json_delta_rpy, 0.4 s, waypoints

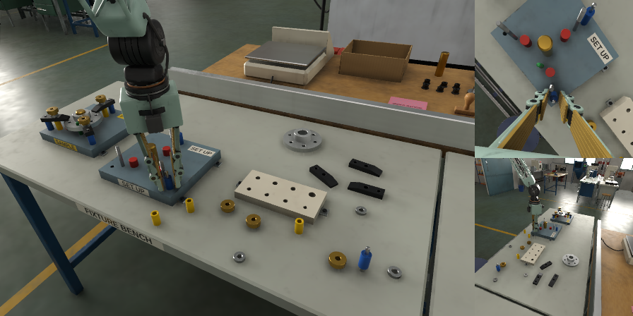R 746 294 61, 0 0 -100, 70 -71 0, 29. Base. Camera 287 -204 579, 69 43 -58, 50 -86 -5

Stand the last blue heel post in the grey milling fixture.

{"arm": {"position": {"x": 0.0, "y": -1.2, "z": 40.0}}, "base": {"forward": 0.1, "left": 0.2, "turn_left": 0.0}}
